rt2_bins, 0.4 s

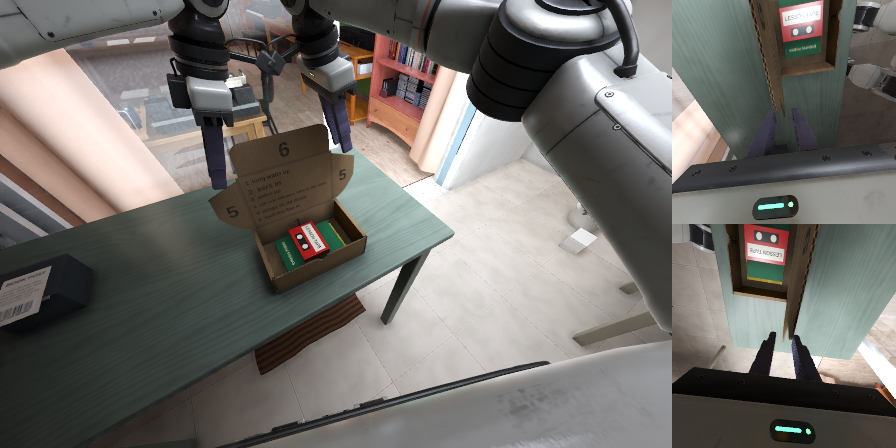R 610 -129 1040, 8 -25 -97, 96 29 0, 30. L 531 130 1042, -7 25 -97, -96 -29 0, 30. Base. Head -12 49. Camera 146 -16 1299, 65 -14 -75, -21 -98 0

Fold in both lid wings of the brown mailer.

0 133 117 89 127 131 124 195 127 137 89 127 131 133 195 128 128 128 128 128
